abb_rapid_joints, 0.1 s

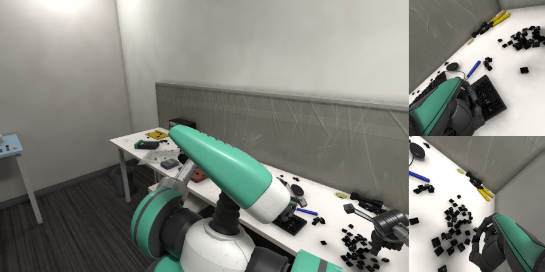R joints 142 83 -120 120 64 -67 57, 550 -346 86, 1 0 -100, 97 -25 1, 4, tips 18 33 107, 19 59 108, 7 45 64, -11 42 58, -22 42 52. L joints 133 16 -119 98 74 -53 79, 585 -43 44, -2 0 -100, -98 22 2, 4, tips 18 -33 106, 19 -59 108, 7 -44 64, -10 -42 58, -22 -41 52. Torso joints 108. Base. Camera -240 -209 702, 76 56 -33, 59 -80 -1
T_ROB_R: MoveAbsJ [141.7,82.5,-120.2,120.3,64.2,-67.4,57.4], vmax, fine, tool0;
T_ROB_R: g_MoveTo 3.8;
T_ROB_R: Set_thumb [18.1,32.8,106.7];
T_ROB_R: Set_index [19.0,58.8,108.0];
T_ROB_R: Set_middle [6.7,44.5,64.0];
T_ROB_R: Set_ring [-10.5,42.0,57.6];
T_ROB_R: Set_little [-21.9,41.6,52.0];
T_ROB_L: MoveAbsJ [133.4,15.7,-119.2,98.1,73.9,-53.0,79.3], vmax, fine, tool0;
T_ROB_L: g_MoveTo 3.5;
T_ROB_L: Set_thumb [18.0,-33.1,106.4];
T_ROB_L: Set_index [18.5,-59.1,107.7];
T_ROB_L: Set_middle [6.7,-44.1,64.5];
T_ROB_L: Set_ring [-9.8,-42.2,57.5];
T_ROB_L: Set_little [-21.7,-41.0,52.2];
Set_torso [107.5];
Set_base [0.0,0.0,0.0];

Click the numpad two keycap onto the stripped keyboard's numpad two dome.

T_ROB_R: MoveAbsJ [142.0,82.7,-120.0,120.5,64.3,-67.6,57.3], vmax, fine, tool0;
T_ROB_R: g_MoveTo 0.3;
T_ROB_R: Set_thumb [18.6,36.7,104.9];
T_ROB_R: Set_index [18.9,54.7,105.7];
T_ROB_R: Set_middle [6.7,44.5,63.9];
T_ROB_R: Set_ring [-10.7,42.2,57.4];
T_ROB_R: Set_little [-21.6,41.6,51.9];
T_ROB_L: MoveAbsJ [132.3,14.5,-120.6,96.1,74.1,-51.7,79.0], vmax, fine, tool0;
T_ROB_L: g_MoveTo 0.0;
T_ROB_L: Set_thumb [17.6,-37.0,104.3];
T_ROB_L: Set_index [18.9,-55.9,106.1];
T_ROB_L: Set_middle [6.6,-44.1,64.4];
T_ROB_L: Set_ring [-10.0,-41.6,57.3];
T_ROB_L: Set_little [-21.3,-40.6,52.7];
Set_torso [106.7];
